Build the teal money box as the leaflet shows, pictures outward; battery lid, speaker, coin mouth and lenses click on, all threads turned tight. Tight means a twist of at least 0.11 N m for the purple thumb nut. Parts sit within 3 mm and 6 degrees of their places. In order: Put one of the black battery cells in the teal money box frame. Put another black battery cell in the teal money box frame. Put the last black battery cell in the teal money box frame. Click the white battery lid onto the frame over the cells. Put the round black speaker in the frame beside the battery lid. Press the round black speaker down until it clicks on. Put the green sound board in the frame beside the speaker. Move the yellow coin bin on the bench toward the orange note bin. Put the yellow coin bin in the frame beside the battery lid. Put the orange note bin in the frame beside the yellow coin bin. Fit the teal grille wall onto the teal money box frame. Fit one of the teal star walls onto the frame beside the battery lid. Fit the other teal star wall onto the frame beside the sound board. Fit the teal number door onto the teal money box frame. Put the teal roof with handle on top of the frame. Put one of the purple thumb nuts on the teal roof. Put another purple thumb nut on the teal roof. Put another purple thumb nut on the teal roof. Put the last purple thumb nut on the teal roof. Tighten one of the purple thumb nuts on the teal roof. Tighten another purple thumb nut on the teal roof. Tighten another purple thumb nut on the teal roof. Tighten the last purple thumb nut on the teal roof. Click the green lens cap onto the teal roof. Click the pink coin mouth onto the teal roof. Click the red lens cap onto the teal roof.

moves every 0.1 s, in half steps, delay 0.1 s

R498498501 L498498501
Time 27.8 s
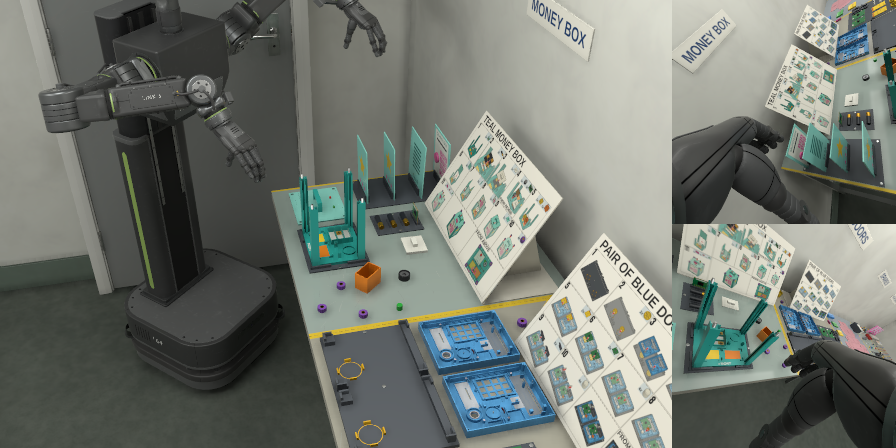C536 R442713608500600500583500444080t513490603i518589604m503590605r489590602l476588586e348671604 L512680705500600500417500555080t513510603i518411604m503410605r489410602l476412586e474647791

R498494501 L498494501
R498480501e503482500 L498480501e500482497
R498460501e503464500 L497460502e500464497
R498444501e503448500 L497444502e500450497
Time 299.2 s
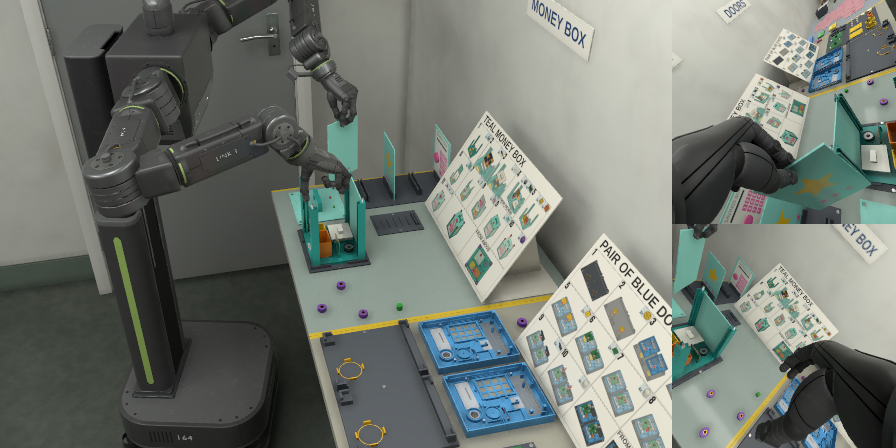C536 R488695554500600500590500543061t513502604i520577605m505576605r491534555l482533550e401661511 L498702647507600496424508565000t512467605i520458605m506455606r491465547l482465543e464637735

L473448455498548501500
L473450455500548500500
L473450455500550500500e499466474
L473448455500550500500
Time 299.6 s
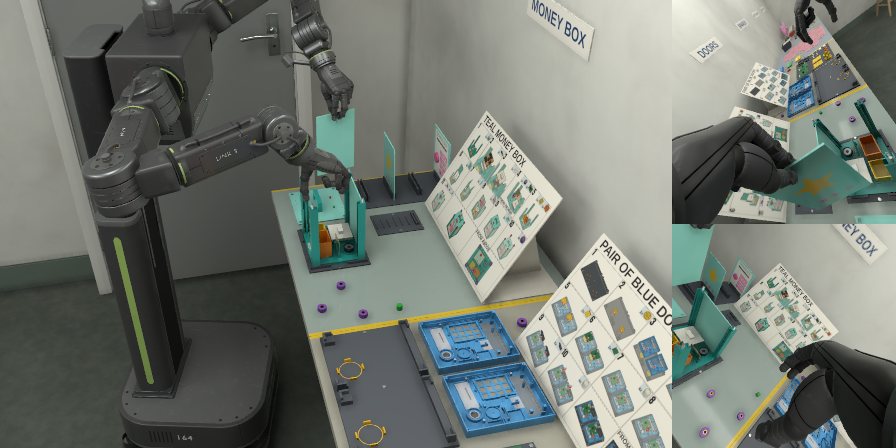C536 R488695554500600500590500543061t513502604i520577605m505576605r491534555l482533550e401661511 L494694639505600494445507583000t512467605i520458605m506455606r491465547l482465543e464631732

L473450455500550500500
L472452456500548500500
L474468462500544500500
L479492470498534501500
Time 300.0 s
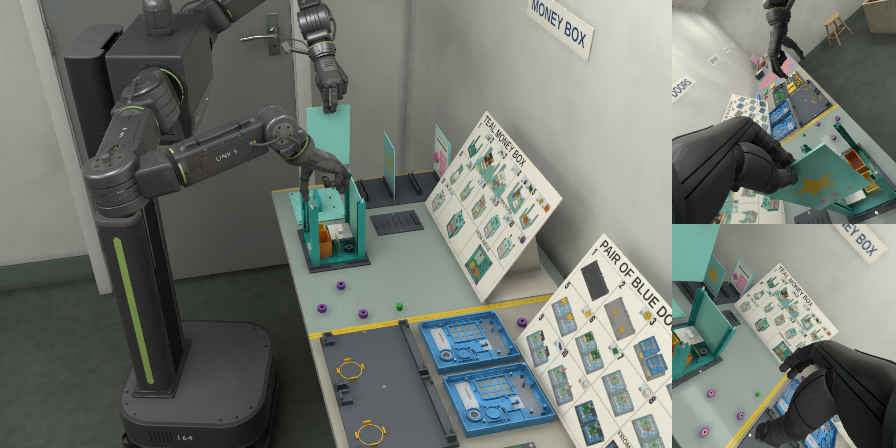C536 R488695554500600500590500543061t513502604i520577605m505576605r491534555l482533550e401661511 L489686631503600494470507595000t512467605i520458605m506455606r491465547l482465543e466630728

L486510480498522501500
L491512491t504483494i499504498r500499500
L494506499500504500500
L497502502500502500500
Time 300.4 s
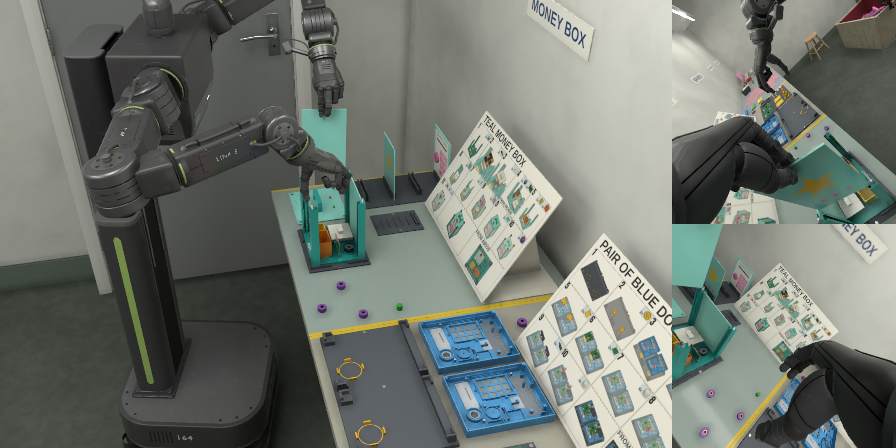C536 R488695554500600500590500543061t513502604i520577605m505576605r491534555l482533550e401661511 L488688628502600493479507598000t512467605i520458605m506455606r491464547l482465543e468633726

hold
hold
hold
L497500502500490497500
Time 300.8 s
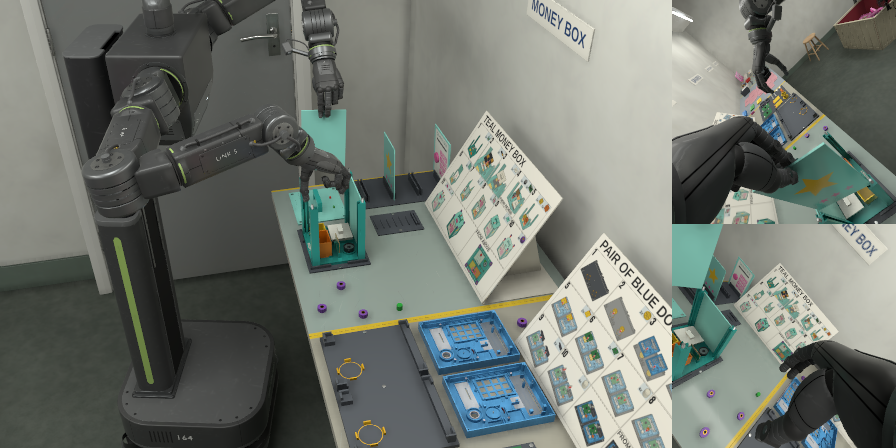C536 R488695554500600500590500543061t513502604i520577605m505576605r491534555l482533550e401661511 L488688628502600493480507598000t512467605i520458605m506455606r491464547l482465543e468633726

L495500503502480496500
L494500502504476495500
L494500502504476495500e486458480
L496500501504484495500
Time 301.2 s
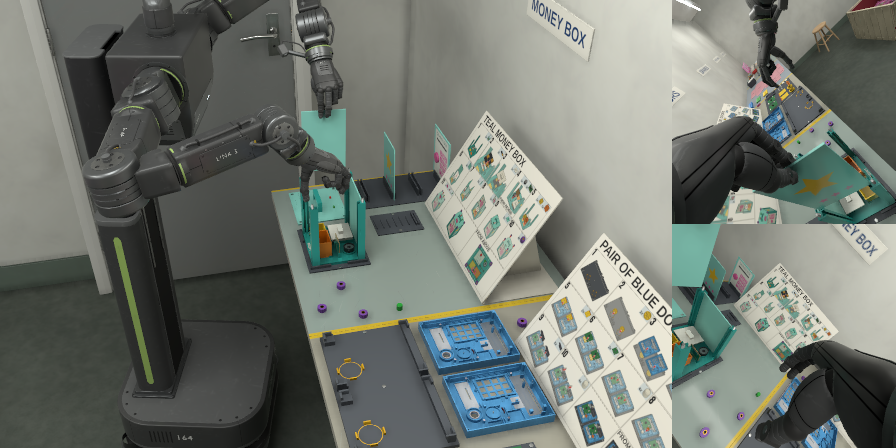C536 R488695554500600500590500543061t513502604i520577605m505576605r491534555l482533550e401661511 L488688628505600495469506595000t512467605i520458605m506455606r491464547l482465543e466628725

L497500502
hold
hold
hold
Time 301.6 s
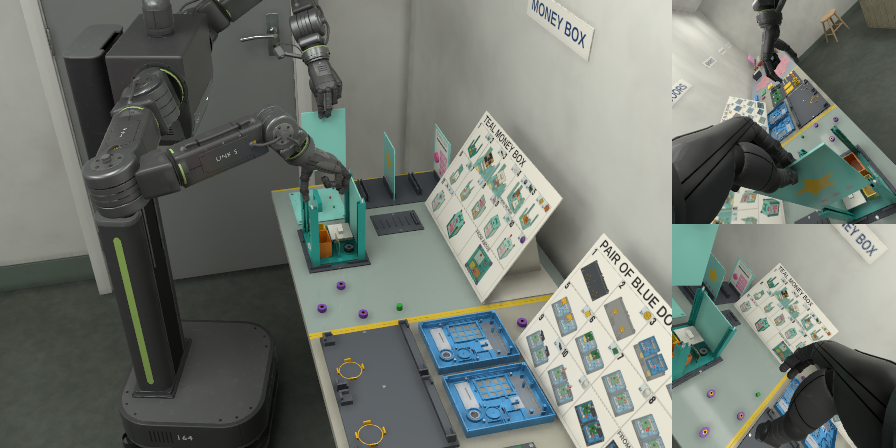C536 R488695554500600500590500543061t513502604i520577605m505576605r491534555l482533550e401661511 L488688628506600497465505594000t512467605i520458605m506455606r491464547l482465543e465625723

hold
L497504502499500498500
L498510504
L498516504
